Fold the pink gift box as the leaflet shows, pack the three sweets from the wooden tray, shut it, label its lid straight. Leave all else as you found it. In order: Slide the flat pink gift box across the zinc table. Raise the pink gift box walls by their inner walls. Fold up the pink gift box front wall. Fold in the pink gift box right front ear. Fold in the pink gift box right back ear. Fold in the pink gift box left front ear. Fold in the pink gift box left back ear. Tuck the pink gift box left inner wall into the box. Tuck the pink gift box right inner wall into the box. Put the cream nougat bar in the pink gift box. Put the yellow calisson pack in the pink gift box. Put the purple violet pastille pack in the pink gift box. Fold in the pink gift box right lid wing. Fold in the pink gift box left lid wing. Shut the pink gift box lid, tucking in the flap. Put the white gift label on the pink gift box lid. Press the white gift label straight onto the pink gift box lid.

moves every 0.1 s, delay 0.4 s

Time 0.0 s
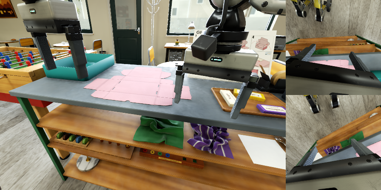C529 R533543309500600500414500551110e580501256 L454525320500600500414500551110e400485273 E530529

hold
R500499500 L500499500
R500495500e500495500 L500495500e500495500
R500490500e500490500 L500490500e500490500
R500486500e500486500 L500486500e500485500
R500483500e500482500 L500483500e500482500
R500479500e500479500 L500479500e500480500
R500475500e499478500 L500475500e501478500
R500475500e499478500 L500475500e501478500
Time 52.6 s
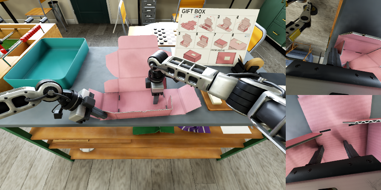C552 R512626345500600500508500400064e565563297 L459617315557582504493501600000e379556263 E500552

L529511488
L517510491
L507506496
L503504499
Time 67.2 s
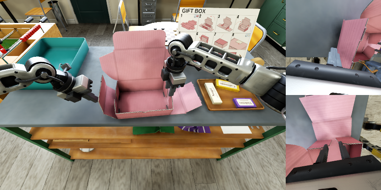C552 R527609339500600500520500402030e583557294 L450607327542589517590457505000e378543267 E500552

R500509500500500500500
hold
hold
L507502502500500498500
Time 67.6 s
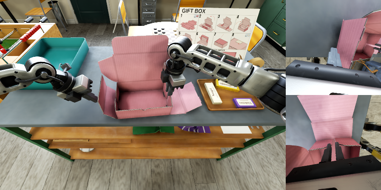C552 R527611340500600500521500402013e583558294 L450607327541589517590457505000e377543268 E500552

L514503503500500496500
L520499503500501494500
L523494503500501493520
L521496503501500493500
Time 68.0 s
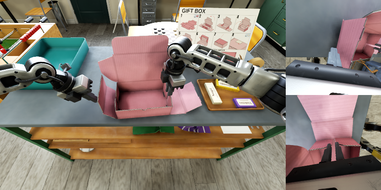C552 R527611340500600500521500402013e583558294 L450607327541589517590457505000e377543268 E500552

L518501503501500494535
L516504502500500496500
L517506502500500498509
L516506502499500503500e510502514
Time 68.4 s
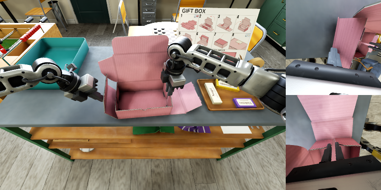C552 R527611340500600500521500402013e583558294 L458606328549586517586450504000e380545270 E500552

L514503502499500509504e513496520
L510502503500499511500e513497518
L508502503501499510504
L507503503501499510500
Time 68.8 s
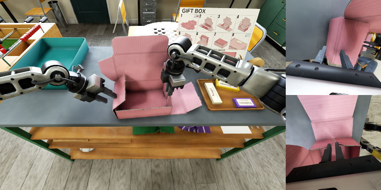C552 R527611340500600500521500402013e583558294 L465607329554582518583444504044e382548273 E500552

L507503503501498511504
L505504504501498511500
L504505504502499511504
L503505504502498512500
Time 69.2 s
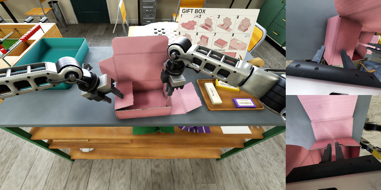C552 R527611340500600500521500402013e583558294 L470608329542589519590456504052e387547280 E500552

L503504504502498511500
L502503503501499507500
hold
hold
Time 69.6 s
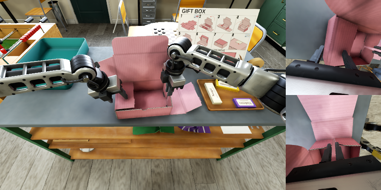C552 R527611340500600501521501402013e583558294 L472609330527594522596471506060e394547287 E500552

L500505503502499506500
L500508506504498511500
L500508507504498513500
L500509507504498512496
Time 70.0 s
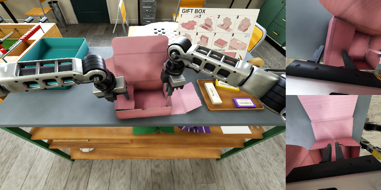C552 R527611340500600501521501402013e583558294 L473610331516596524598482507060e398547291 E500552

L499515508506498508500
L497520510507499503491
L496521510505500501500
L495520509502500501493e502504500
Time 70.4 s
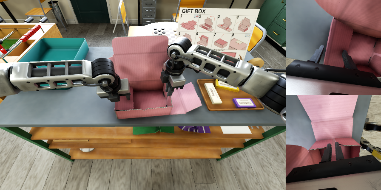C552 R527611340500600501521501402013e583558294 L473612332503596529599494508060e404548294 E500552

L497517505500500500500e501505499
L497512502e499504498
L494507500
L492501500500500500460
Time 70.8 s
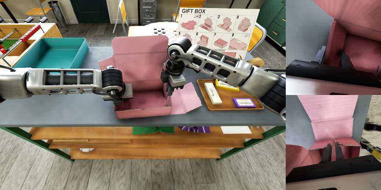C552 R527611340500600501521501402013e583558294 L473619336496593537600501510047e408551295 E500552

L492498500
L493498500
hold
L500499501
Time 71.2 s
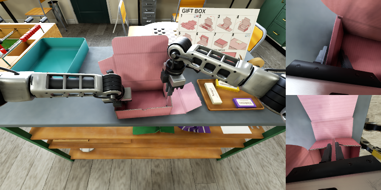C552 R527611340500600500521500402013e583558294 L471624337496593537600500510041e408552295 E500552

hold
hold
hold
hold
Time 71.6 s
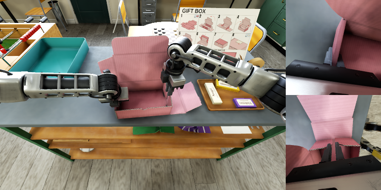C552 R527611340500600501521501402013e583558294 L468623336496593537600500510009e405551294 E500552

hold
L501500502
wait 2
L501505502500500500507
R501507499499499500500 L501510501
R502499499500493501500 L500514501
R503491499501486503500 L500518500500500500507
R505486500501482504500 L500517500
R507484502502482503500
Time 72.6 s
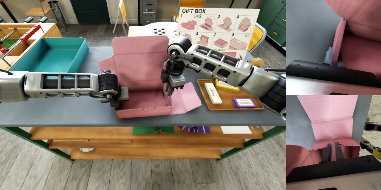C552 R527611340500600501521501402013e583558294 L468623337496593537600501509009e406551294 E500552

R511488502502482503500
R514493502502482503497 L500513501
R517497502502483503500 L500507501
R519499501502483503500 L500501501
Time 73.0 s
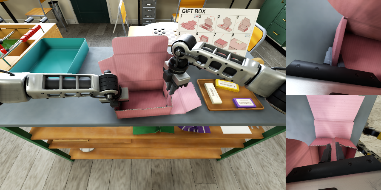C552 R528607339496600502539503408015e586556293 L468625337496593536600500509010e406552294 E500552

R521500500503482502500 L500500501
R521500499504482502497 L500500501
R521500500504482503500
R521501500504483503500
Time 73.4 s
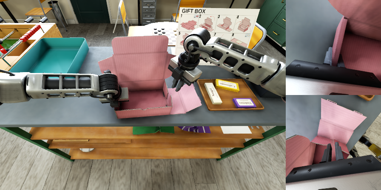C552 R534603339491600504562509422012e593554290 L468625337496593536600501509010e406552294 E500552

R521501499504483502500
R521500499504482502497
R521500500504482502500
R521501500505483502506
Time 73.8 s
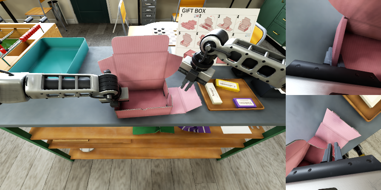C552 R544603339486599506581515443009e601552284 L469624337496593537600500509009e406552293 E500552

R521501500505483502500
R521501499505483502497
R520503500505483502500
R519508499505484504500
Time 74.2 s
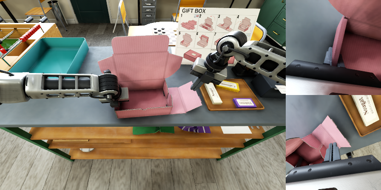C552 R553603339481598508592521468001e608550277 L469624337496593537600500509009e406552293 E500552

R513521499505486508500
R505532499503490512500
R497537499501494515500
R491536499500497517500
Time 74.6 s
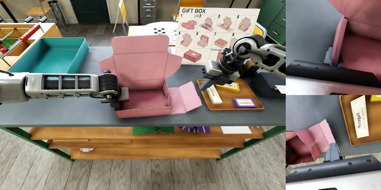C552 R562603338475596510597525495000e613549271 L469624337496593537600500509009e406552293 E500552

R488529499499499518500
R488519499499499517500
R492509499499499510500
R497502500500500503500
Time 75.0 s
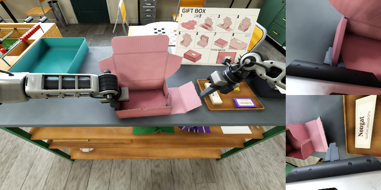C552 R565616338457590509590542511000e614554266 L468624337496593537600500509009e406552293 E500552

hold
R500501500500500500500
hold
hold
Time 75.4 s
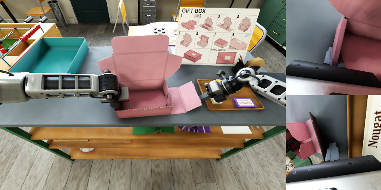C552 R561624337438578507578561512000e610561266 L468624337496593537600500509009e406552293 E500552

R486501499 L499501500501499500490
R473501499e497500506
R467501499
R469501498
R480496499500500498500
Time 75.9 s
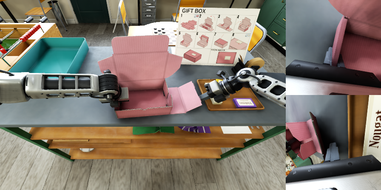C552 R561624337438578507578562512000e610561266 L469624337496593537600500509009e406552293 E500552

R488491499500500496500
R490485499501501495500 L503501501
R488482499501500493500 L504501501501501500500
R484480499500500492500
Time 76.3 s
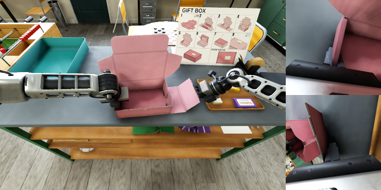C552 R549624337438578508578561512000e609561269 L468624336496593537599500510009e405552293 E500552

R480479498500500493500
R478479498500499499500
R479480498500499505520
R481485499499500507500
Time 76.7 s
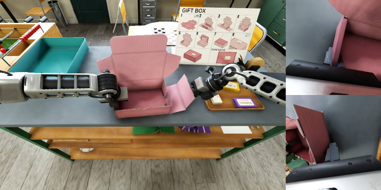C552 R546618337446584509584553511000e610558270 L467624336495593536599501510009e405552293 E500552

R482489499500500507526
R482497499500500505500
R483503498500500502509
R484504499500500497500
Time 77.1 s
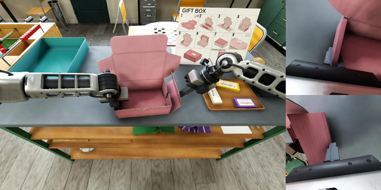C552 R538609336449585508586550512009e609555273 L468624337496593536599501510009e406552293 E500552

R486503499501501492504
R488502499502501490500
R491503500502501490505
R493503501503501490500
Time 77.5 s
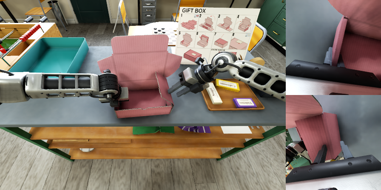C552 R530607335443582508582556512044e607557275 L468624337496593536600501509009e406552293 E500552

R494503501503501489504
R495503502504502489500
R496504502504502489504
R497504502504502489500
